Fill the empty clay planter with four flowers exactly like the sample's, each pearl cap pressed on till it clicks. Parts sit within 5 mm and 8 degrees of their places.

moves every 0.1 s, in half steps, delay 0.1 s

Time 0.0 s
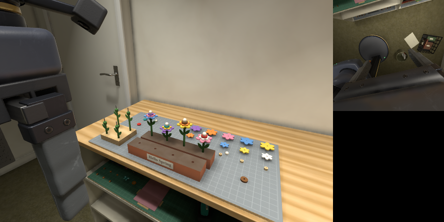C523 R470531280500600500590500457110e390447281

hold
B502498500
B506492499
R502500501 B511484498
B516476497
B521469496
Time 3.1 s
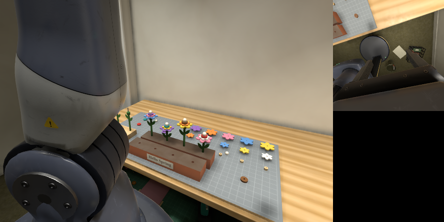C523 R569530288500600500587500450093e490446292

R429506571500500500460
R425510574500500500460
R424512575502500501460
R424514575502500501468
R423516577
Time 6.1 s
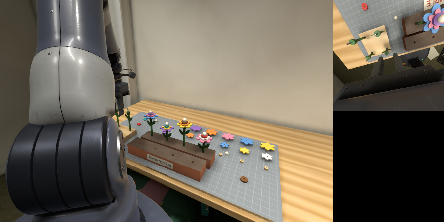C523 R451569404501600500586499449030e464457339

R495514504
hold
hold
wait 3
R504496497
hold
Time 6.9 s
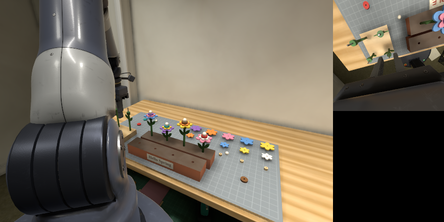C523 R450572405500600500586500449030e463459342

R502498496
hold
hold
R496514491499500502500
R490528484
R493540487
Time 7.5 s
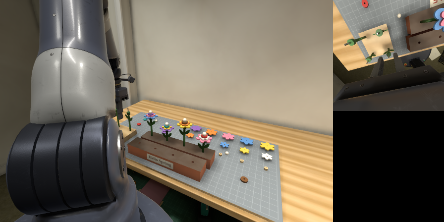C523 R449574404500600500586500449030e463459342

R498546495
R501540498
R501526498
R502512496
hold
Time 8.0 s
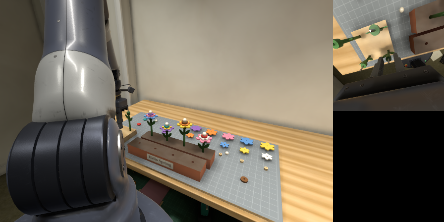C523 R448584403500600500586500449030e461463347

hold
R501498498500498500479
hold
hold
hold
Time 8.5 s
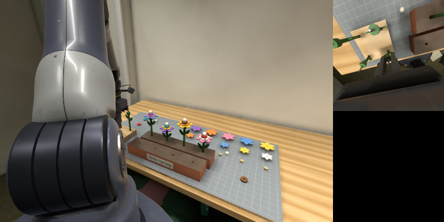C523 R448584403500600500587500450015e461463347

hold
hold
R503480499502500501504
R503456499
R508434493
R518422487
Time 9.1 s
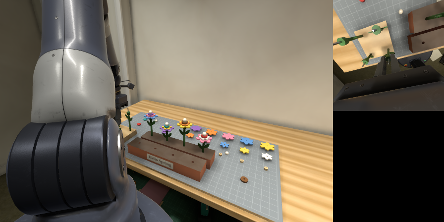C523 R449577403499600500587501450015e462461344

R540418476
R560424464
R572438457
R579454453498500499500
R579484453
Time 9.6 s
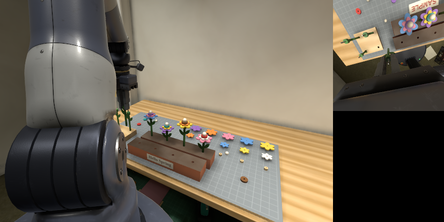C523 R463558395499600501587501450015e469451327

R569516459
R543540475
R516554490
R504548497
R501532498
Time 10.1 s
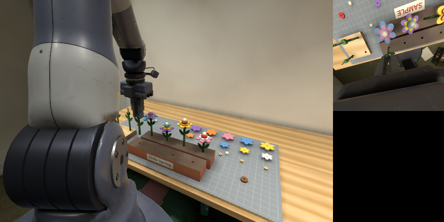C523 R475566388499600500587500450015e474450325

R501514498
R499504497
hold
hold
R498506495
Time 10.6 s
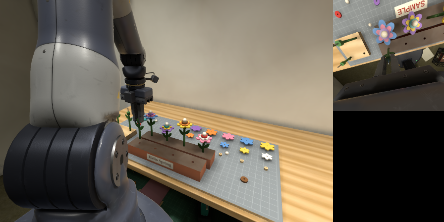C523 R475569388499600500587500450015e474451328

R496514491
R495514493
R497512496501500498500
R501512498
R501514498
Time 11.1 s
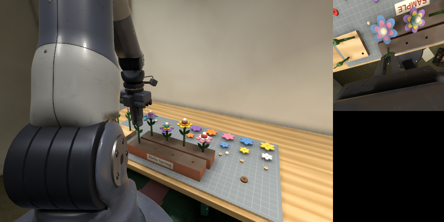C523 R474572386500600500587500450015e473452329

R501520498
R501526498
R501528498
R502526496
R501516498
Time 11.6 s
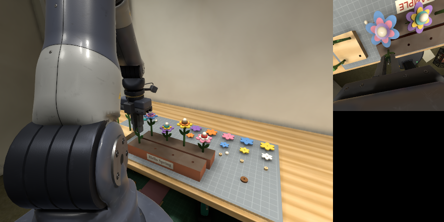C523 R474579386500600500587500450015e473454334

R501508498
hold
R501500498
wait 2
R503500499500500500513
hold
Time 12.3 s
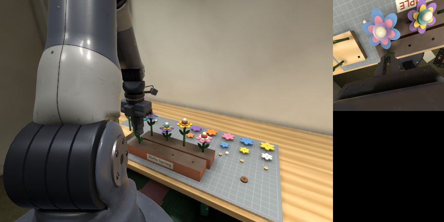C523 R474581386500600500587500450015e473455336

hold
hold
hold
hold
hold
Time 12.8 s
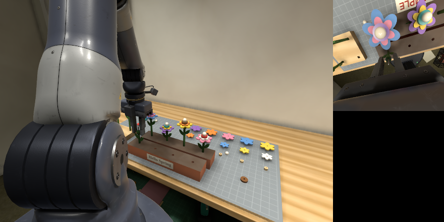C523 R474581386500600500587500450028e473455336

hold
R501480498
R501458498500500500537
R503436499
R511422501
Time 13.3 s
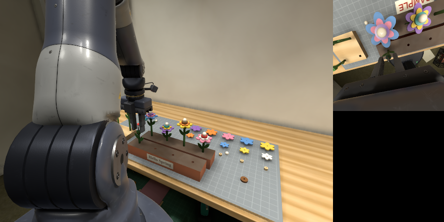C523 R474576386500600500587500450031e473453332

R537424506500498500500
R565436514500494500500
R586460518499492502500
R598482520500492500500
R602500522498494499500
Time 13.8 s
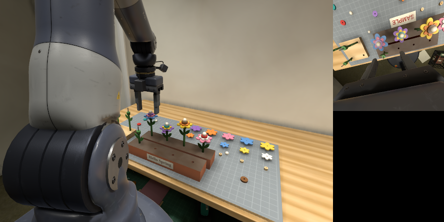C523 R487559389500600500588500453065e477450323

R602512522498494499500
R600522521500492500500
R600526521501492498500
R597530522501492498500
R595534521501492498500
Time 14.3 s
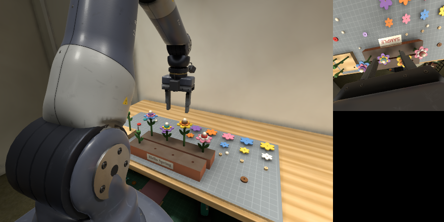C523 R515562396499600500592500460065e489455333

R594538520501492498500
R595540521500492500500
R594542520500492500500
R592546519501494498500
R589548520501494498500
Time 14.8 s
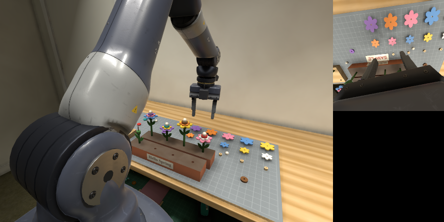C523 R541573402499600499594501467065e504467344

R586550520501492498500
R581552518503492499500
R571552515502494501500
R557546512
R543540509501498498500
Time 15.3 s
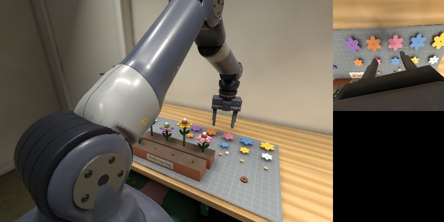C523 R564587408498600500596501473065e520484352

R527532505
R515526501
R507514499
hold
hold
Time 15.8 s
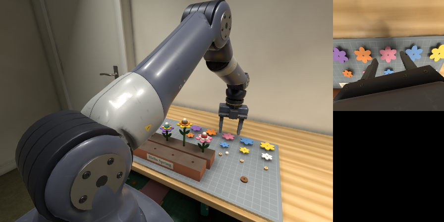C523 R571595410499600500597501474065e525493354

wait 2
R498498499
hold
R498498499
R498498499
hold
R498498499
R498500499
R498512499
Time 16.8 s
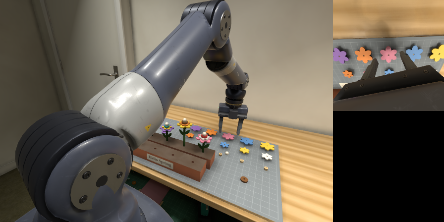C523 R571595410499600500597501474065e525493354

R499526497
R501526498
R499520497
R498510499
hold
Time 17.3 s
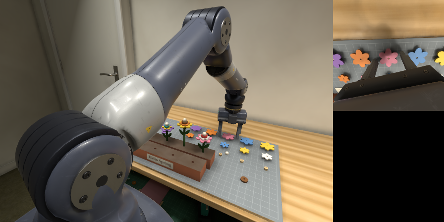C523 R571601410499600500597501474065e526496356

hold
R501498498500500500481
hold
hold
hold
hold
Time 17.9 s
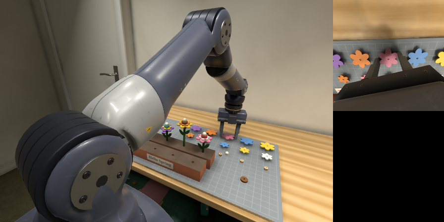C523 R571601410499600500597501474052e526496356

hold
R496480498
R493458496
R476438494
R457430491
R439428488
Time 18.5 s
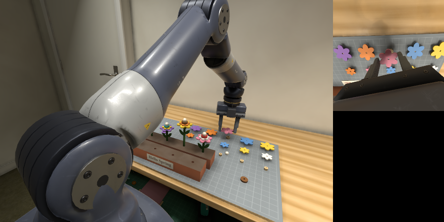C523 R567591409499600500597501474052e523490354

R425432483
R417438481
R410444482
R408450481
R406454480
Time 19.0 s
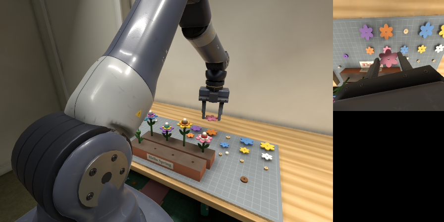C523 R545574405500600500597500474052e509471346

R404458481
R404462481
R402466480
R400468479
R400472479
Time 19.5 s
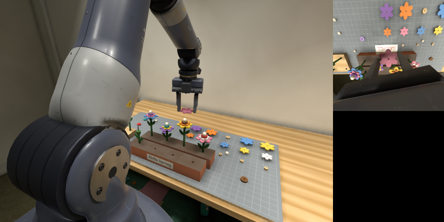C523 R519564399500600500597500474052e493458337

R400476479
R400482479
R399486481
R404494481
R410502482
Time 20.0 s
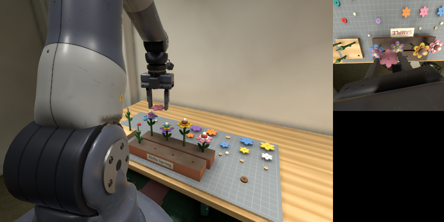C523 R491559394500600500597500474052e480451327

R427514484
R445524489
R468528492
R486526497500500500500
R496516498
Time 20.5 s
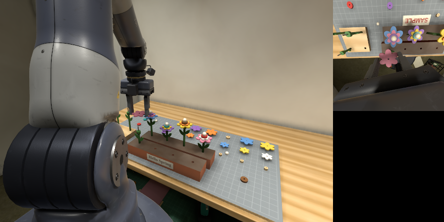C523 R475564391499600500597501474052e474451326

hold
hold
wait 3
R504500497
hold
hold
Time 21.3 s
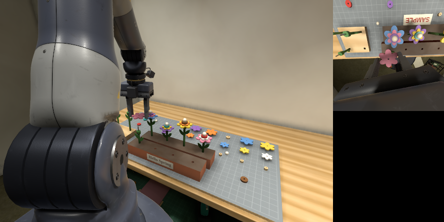C523 R475566391500600500597500474052e474451328

R501498498
hold
R499502493
R497510485
R495518479
R496526482
R498526487
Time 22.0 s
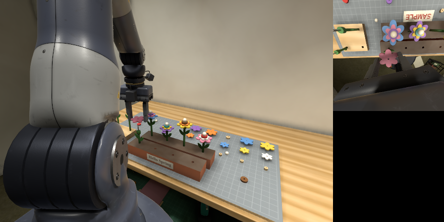C523 R474569388500600500597500474052e473451327

R499520493
R502514496
R501514498
R501518498
R501526498
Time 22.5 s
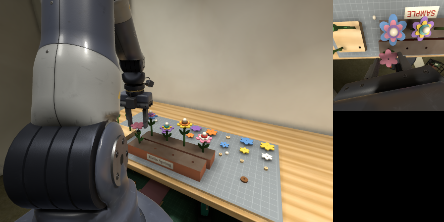C523 R474574387500600500597500474052e473453330

R501526498
R501518498
R501506498
hold
hold
R501500498502502501510
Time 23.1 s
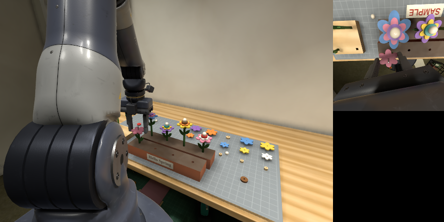C523 R474579387500600500597500474052e474454334

hold
R501498498500500500500
hold
hold
hold
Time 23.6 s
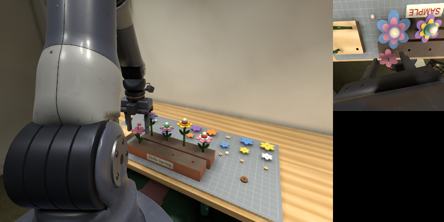C523 R474579387499600500596501473062e474454334

R501480498
R503460499500500500486
R508438497
R520424497
R545426492
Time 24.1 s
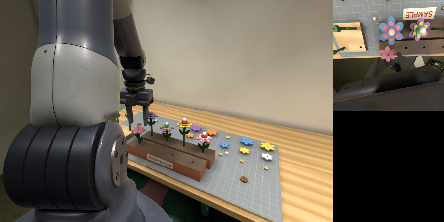C523 R475569386499600500596501473048e474452328

R571438490
R590458488
R599474489
R601488488
R604496487
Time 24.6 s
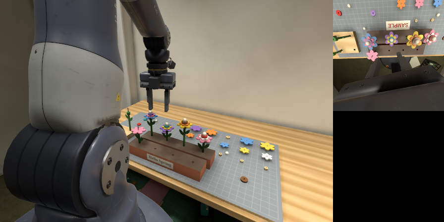C523 R497556384499600500596501473048e479448318

R604504487
R604510487
R602516486
R601518488
R601522488
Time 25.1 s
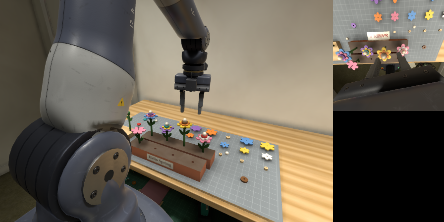C523 R525558381499600500596501473048e489451322

R601526488
R599528489
R599530489
R597534488
R597536488
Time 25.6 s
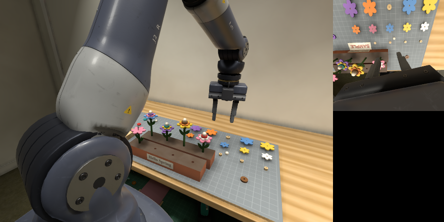C523 R553565378499600500596501473048e504458328

R594538488
R591542489
R590548488
R587552489
R580554490
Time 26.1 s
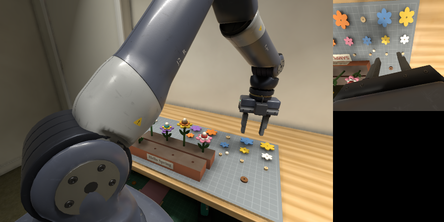C523 R579577376499600500596501473048e522470332

R567554492
R551554493
R534550495
R519538499
R508528497
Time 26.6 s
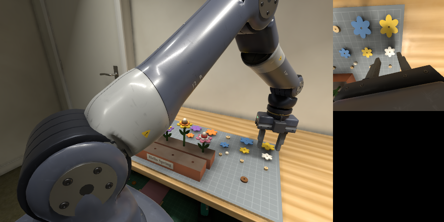C523 R594592374499600500596501473048e536485335

R502514496
hold
hold
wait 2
R497498501
hold
